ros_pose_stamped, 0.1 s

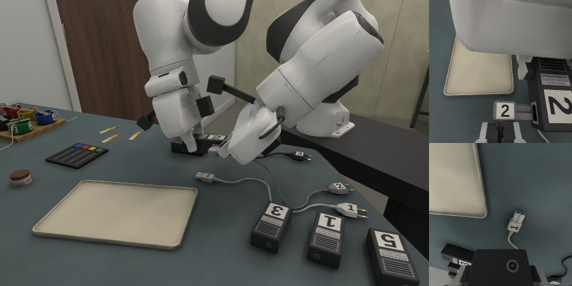R 637 -233 99, -10 34 -94, -69 -70 -17, 45. L 628 -140 118, 55 -46 -70, -69 -72 -7, 5. Camera 889 221 341, -49 -75 -43, -83 55 -2
right_pose: {position: {x: 0.6370, y: -0.2329, z: 0.0985}, orientation: {x: -0.915, y: 0.362, z: 0.112, w: 0.139}}
right_gripper: {position: 0.0448}
left_pose: {position: {x: 0.6276, y: -0.1400, z: 0.1181}, orientation: {x: 0.852, y: -0.354, z: 0.369, w: 0.114}}
left_gripper: {position: 0.0048}

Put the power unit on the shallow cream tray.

right_pose: {position: {x: 0.6371, y: -0.2332, z: 0.0991}, orientation: {x: -0.915, y: 0.362, z: 0.112, w: 0.139}}
right_gripper: {position: 0.0348}
left_pose: {position: {x: 0.6230, y: -0.1441, z: 0.1165}, orientation: {x: 0.853, y: -0.353, z: 0.368, w: 0.113}}
left_gripper: {position: 0.0001}
